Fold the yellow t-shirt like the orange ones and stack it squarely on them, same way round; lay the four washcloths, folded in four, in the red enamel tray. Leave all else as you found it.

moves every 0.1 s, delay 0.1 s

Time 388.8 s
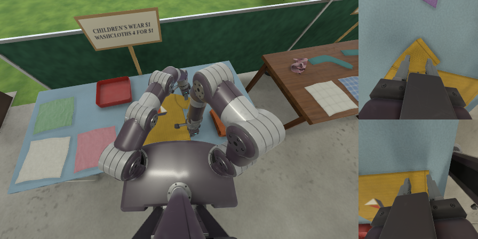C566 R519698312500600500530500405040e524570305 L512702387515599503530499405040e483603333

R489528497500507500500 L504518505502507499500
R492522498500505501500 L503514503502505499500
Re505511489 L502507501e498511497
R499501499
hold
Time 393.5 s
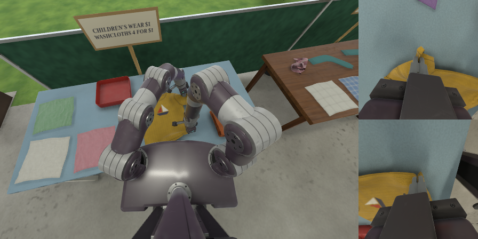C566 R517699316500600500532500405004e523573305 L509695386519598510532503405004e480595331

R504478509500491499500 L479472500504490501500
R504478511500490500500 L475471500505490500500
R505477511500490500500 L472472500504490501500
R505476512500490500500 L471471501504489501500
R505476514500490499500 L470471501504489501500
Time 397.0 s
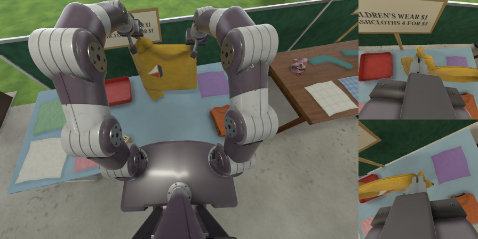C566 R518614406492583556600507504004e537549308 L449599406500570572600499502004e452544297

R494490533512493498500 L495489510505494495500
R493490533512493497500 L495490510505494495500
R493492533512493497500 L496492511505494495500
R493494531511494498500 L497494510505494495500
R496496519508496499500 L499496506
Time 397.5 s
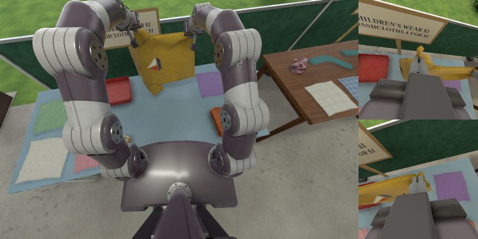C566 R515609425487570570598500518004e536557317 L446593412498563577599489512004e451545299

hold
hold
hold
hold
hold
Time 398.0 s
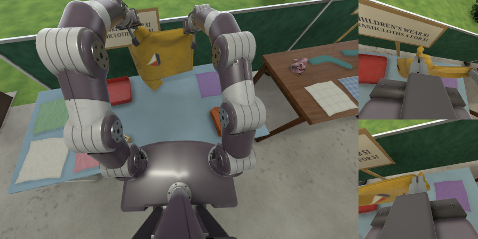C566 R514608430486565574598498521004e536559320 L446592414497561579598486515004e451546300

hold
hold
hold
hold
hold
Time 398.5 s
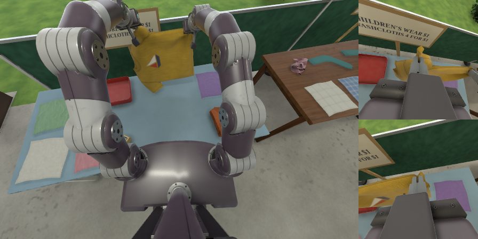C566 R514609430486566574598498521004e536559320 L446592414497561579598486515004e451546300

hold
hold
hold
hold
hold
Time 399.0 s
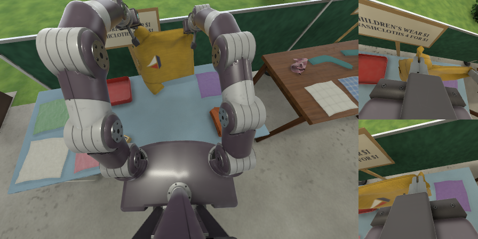C566 R514609430486566574598498521004e536559320 L446593414497561579598486515004e451546300

hold
hold
hold
hold
hold
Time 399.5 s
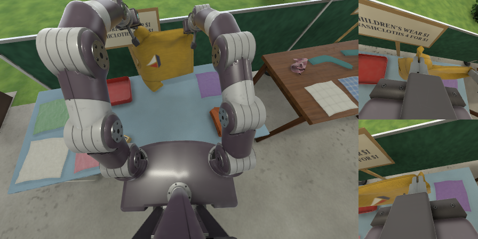C566 R514609430486566574598498521004e536559320 L446593414497561579598486515004e451546300

hold
hold
hold
hold
hold
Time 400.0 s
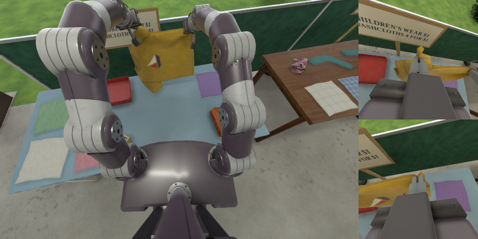C566 R514609430486566574598498521004e536559320 L446593414497561579598486515004e451546300

hold
hold
hold
hold
hold
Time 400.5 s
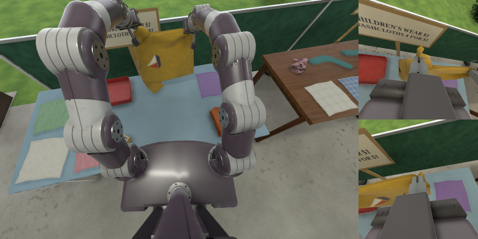C566 R514609430486566574598498521004e536559320 L446593414497561579598486515004e451546300

hold
hold
hold
hold
hold
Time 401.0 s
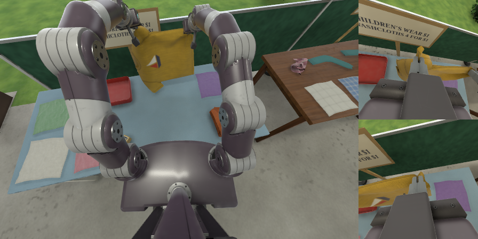C566 R514609430486566574598498521004e536559320 L446593414497561579598486515004e451546300

hold
hold
hold
hold
hold
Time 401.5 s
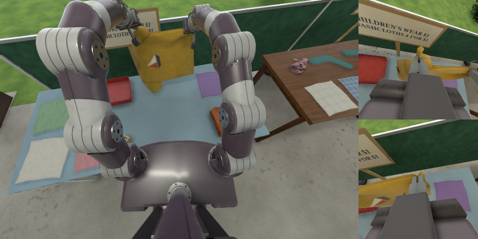C566 R514609430486566574598498521004e536559320 L446593414497561579598486515004e451546300

hold
hold
hold
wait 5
R500510498498499499500 L500507497498499500500
R500519496495499499500 L500514496496499499500
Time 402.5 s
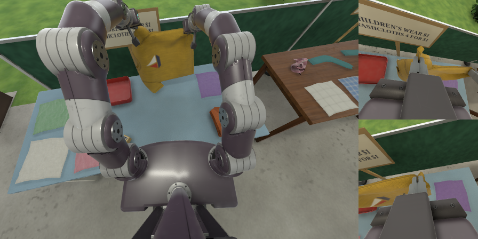C566 R514609430486566574598498521004e536559320 L446593414497562579598486515004e451546300

R500522494494500499500 L501516494495500499500
R501519492494500499500 L502514492495500500500
R502515488494500499500 L503511488495500500500
R503510485494500499500 L503508485494500499500
R504508481493500498500 L504506481493500499500
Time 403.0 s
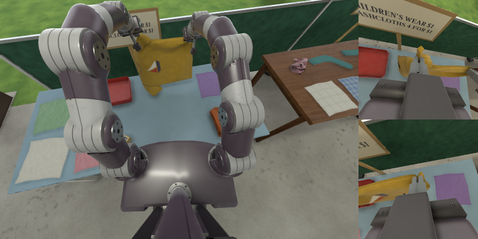C566 R514619426487574566598498521004e535561321 L447600410497569573598487517004e451546301

R505506477492499498500 L505505476493500499500
R506505473492499498500 L506504473493501499500
R507505470493500498500 L506505471493501499500
R506507472493500498500 L506506472493500499500
R505508474492500499500 L506507474493500499500
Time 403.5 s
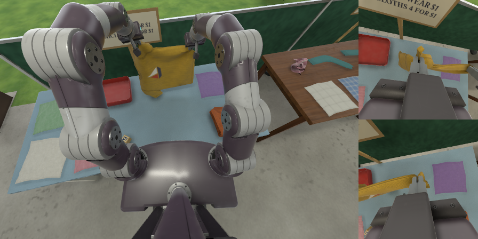C566 R517622413489582556598498522004e536556316 L450603398499577564598487517004e452543294

R505511476491500499500 L506510475492500500500
R506513477491500498500 L505512476492500500500
R506514477491500498500 L505514477492500499500
R505516477491500498500 L505516477491500499500
R504518477492499498500 L505518478491500499500
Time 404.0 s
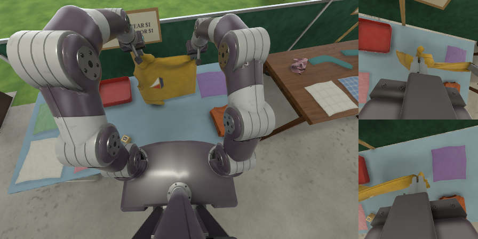C566 R520629401491590543598499522004e537553312 L452609385500585552597488519004e453540289

R505520478492499498500 L505519478492500500500
R505521478491500498500 L505521478492500500500
R505521480492500498500 L504520479492500499500
R503514487495500499500 L503513487
L501505495
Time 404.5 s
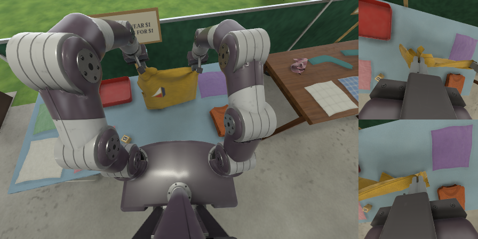C566 R522639390494595529597499522004e538553312 L455620374501592540597490521004e453540287

hold
hold
hold
hold
hold
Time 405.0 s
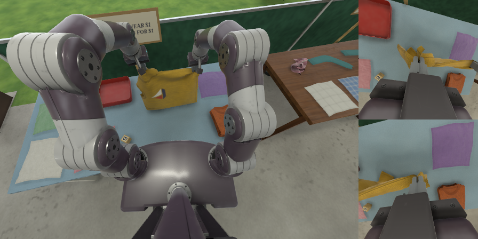C566 R522639389494596529598499522004e538553312 L455620374501592539597490521004e454541287

hold
hold
hold
hold
hold
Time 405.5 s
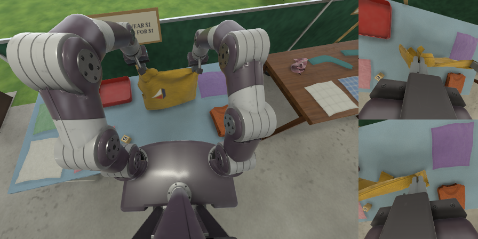C566 R522639390494596529598499522004e538553312 L455620374501592539597490521004e454541288

hold
hold
hold
hold
hold
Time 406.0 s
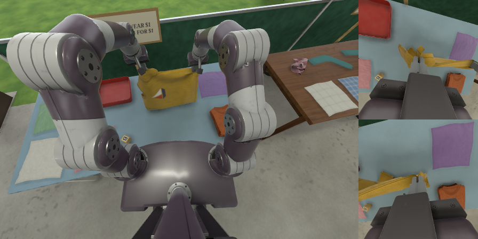C566 R522639390494596529598499522004e538553312 L455620374501592539597490521004e454541288

hold
hold
hold
hold
hold
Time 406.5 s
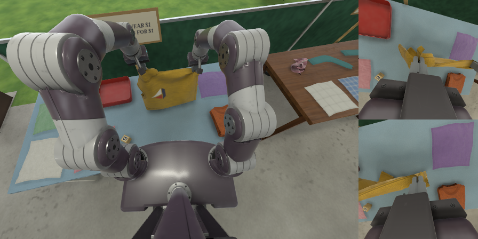C566 R522639390494596529598499522004e538553312 L455620374501592539597490521004e454541288

hold
hold
hold
hold
hold
R500500501 L500500501 B498500500
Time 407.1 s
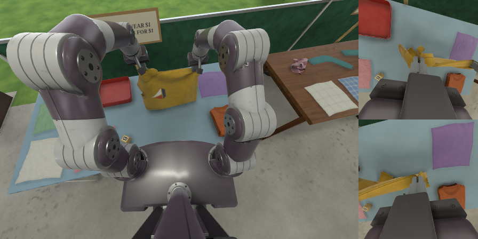C566 R522639390494596529598499522004e538553312 L455620374501592539597490521004e454541288

R500500504 L500500504 B495500500
R500500506 L500500506 B492500500
R500499508 L500499508 B490500500
R499499511 L500499511 B488500500
R499500513 L500500513 B486500500
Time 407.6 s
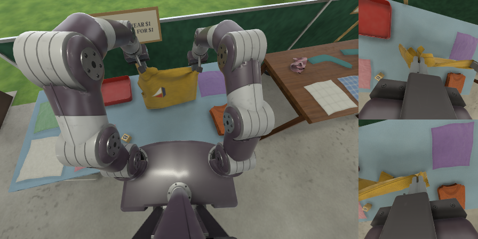C566 R522639392494596529598499522004e537555314 L455620377501592539597490521004e454542290

R500500513 L500500513 B486500500
R500500513 L499499513 B485500500
R500499514 L499499513 B486500500
R500500512 L500500512 B487500500
R500500510 L500500510 B488500500
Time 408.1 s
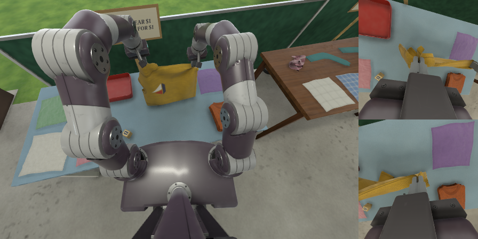C566 R522639400494596528598499522004e537560320 L455620385501592539597490521004e454544297

R500500508 L500500509 B490500500
R500499506 L500500505 B493500500
R500500503 L500499502
hold
L500500500
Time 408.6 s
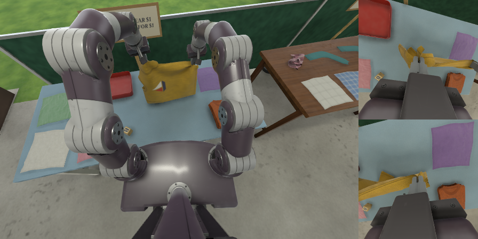C566 R522639404494596529598499522004e537563323 L455620389501592539597490521004e454546301

hold
hold
hold
hold
hold
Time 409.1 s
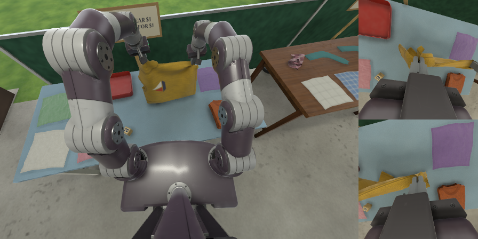C566 R522639404494596529598499522004e537563323 L455620389501592539597490521004e454546300

hold
hold
R500500497 L500500497
R502504490498500499500 L502505490498500500500
R504509482497500499500 L504509482496500500500
R505511478496500499500 L505512478495500500500
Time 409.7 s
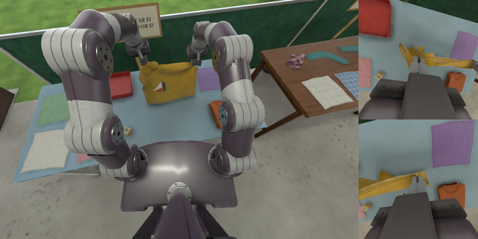C566 R522641402495596527598499522004e537562322 L455622386501593537597491521004e454546300

R505512477496500499500 L505513477495500500500
R505514478495500499500 L505515477494500500500
R505515478495500499500 L505516478494500500500
R505517478495500499500 L505517478494500500500
R504518479495499499500 L505519478495500500500
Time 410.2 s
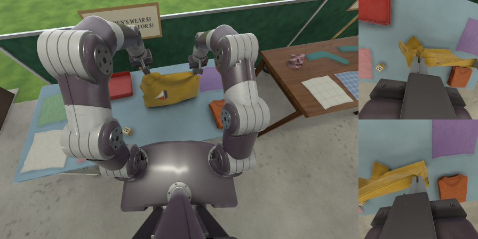C566 R525648390497598520598499522004e537560319 L458629375501596528597493522004e455545296

R504521479494499499500 L505521478495500500500
R505522479494500499500 L504522478494500500500
R505523478495500499500 L504522479494500500500
R505523479495500499500 L504522479494500500500
R505522479495500499500 L505523478494500500500
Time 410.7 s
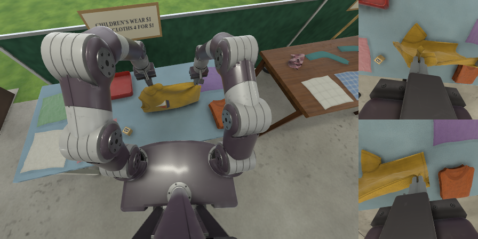C566 R527660379498599510598500522004e538561319 L460641364501598518597495522004e456546296

R505522479496500499500 L505522479495500500500
R504522479497500499500 L505522479495500500500
R504522479 L504522478496500500500
R505522478498499500500 L504523478496500500500
R505522478498499500500 L505522479496500500500
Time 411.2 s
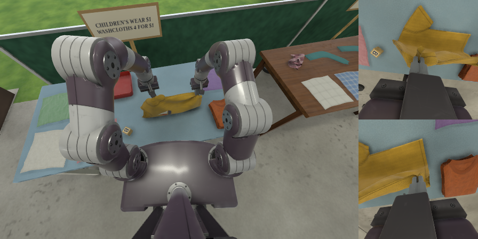C566 R530672369499600504598500522004e538563319 L463653353501600510597497522004e457548297

R505521480 L505522479496500500500
R505521480499500499500 L504522479496500500500
R504520480498500499500 L504521480496500500500
R504520480 L504520480496500501500
R504519481498500500500 L504519481496500501500
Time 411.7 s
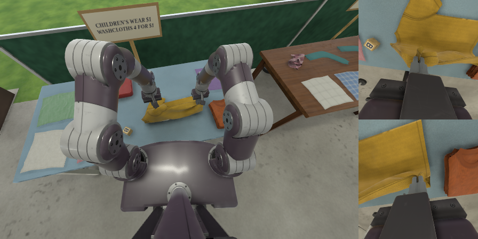C566 R532683358500600501597500522004e538566320 L465665343500600502597499522004e459551300

R504518482498500500500 L504518481496500501500
R504518481497500500500 L504517482496500501500
R504517482497500499500 L504517482496500501500
R504517482497500499500 L504517483496500500500
R504516483497500500500 L504516483496500500500
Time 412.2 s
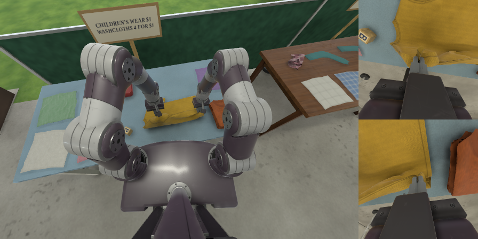C566 R534692348501600496598500522004e538571322 L467674333498600495597503522004e462555303

R504515484497500500500 L503516483496500501500
R503515484497500499500 L503515484497500501500
R503514484497499499500 L503514484496500501500
R503513486 L503513485496500501500
R502508491499500500500 L502508491
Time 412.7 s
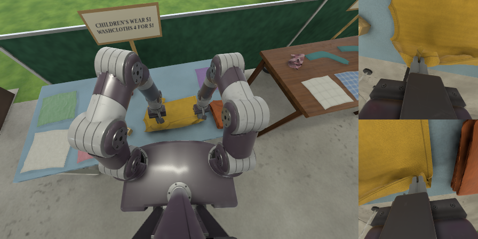C566 R536700340502600491597501522004e538576324 L469682325497599488597506522004e465560307

hold
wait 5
L500500499
hold
R500502499 L500504500
R500505500 L500512501501500500500
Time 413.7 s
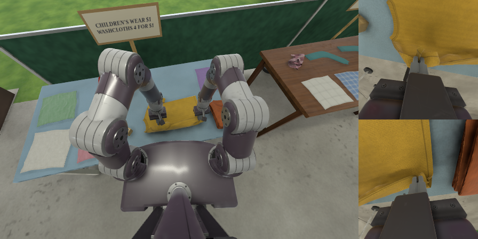C566 R537702339501599490598501522004e539578325 L469684323497599487597506522004e466562308

R500507501 L499518502
R500507502501500500500 L499519504502500499500
R500506502 L499518505502500499500
R499505502502500500500 L499516506502500499500
R499505503 L498516507502500500500
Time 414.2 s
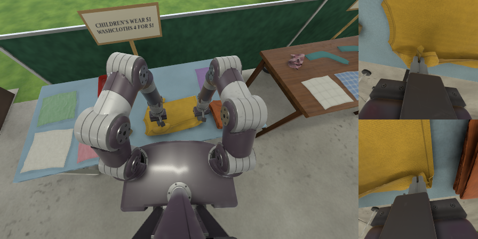C566 R537705340501600491598501522004e538580326 L469692325497599489597505522004e466568312

R499505503502499500500 L497514509503500500500
R499505504502499501500 L497513512503500499500
R499504505502500501500 L497513513502500499500
R499504506502500500500 L496513514502500499500
R499504506502500500500 L496512515503500500500
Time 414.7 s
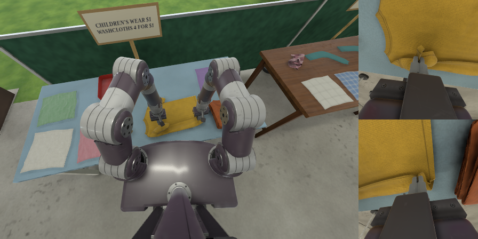C566 R536707342500600494598501522004e538583327 L468700331498600492598503522004e465575317

R499504506502500500500 L496511515503500500500
R499504505502500500500 L497511514
R499504506502500500500 L497512514502500499500
R499504506502500500500 L497512514503500499500
R499504506502499500500 L496511515504499500500
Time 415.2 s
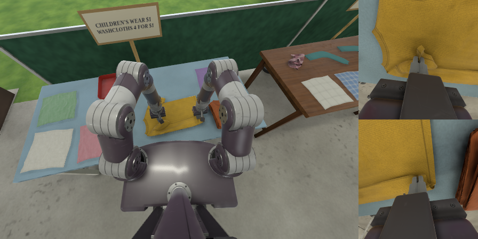C566 R535709345501600497598500522004e538585328 L466706339499600495598502522004e463582322

R499504506502499500500 L496510515503500500500
R499503505502500500500 L498508511502500500500
L499504505502500500500
R500501500
hold
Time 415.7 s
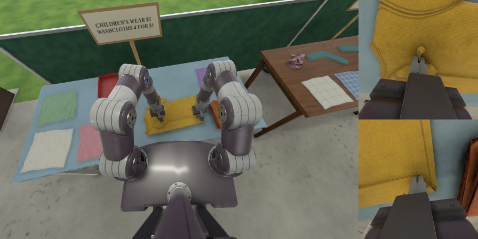C566 R535711348500600500598500522004e538587328 L464711345500600500598500522004e462587324

hold
L500500500
hold
hold
R500500499
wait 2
R501501497 L500502496
R502503495500500500510 L500504493500500500506
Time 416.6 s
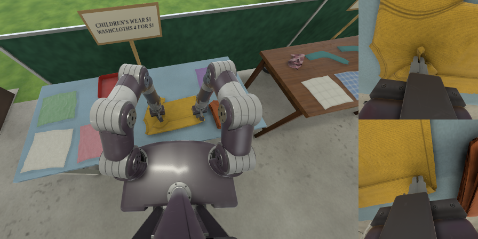C566 R535711348500600500598500522004e538587328 L464711345500600500598500522004e462587324

R503503496500500500506 L500503494
R503502498500500500506 L500502496500500500510
R503501499 L499501498
R503500500500500500522 L498501498500500500511
R504500500 L497500498
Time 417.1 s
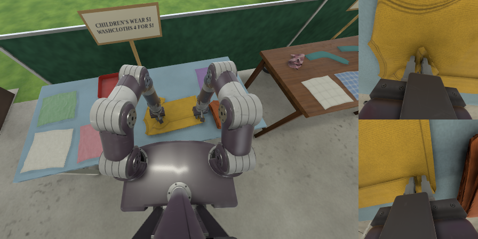C566 R536712347500600500598500522020e539588329 L464712343500600500598500522020e462587324

R505500500500500500511 L497500498500500500511
R505500500 L497500499
R504500501 L497500499
R502497501 L498497499
R501492500500500500504 L499493500500500500504
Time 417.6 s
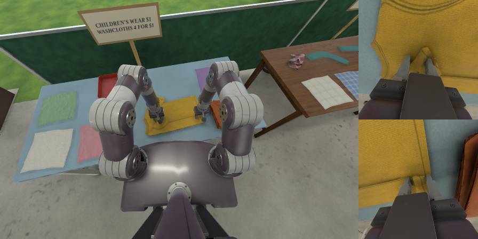C566 R539712348500600500598500522042e540588329 L463712343500600500598500522042e461587324

R500486500 L500488501
R500484500 L500485500
R499489500 L500489500
hold
R500500500
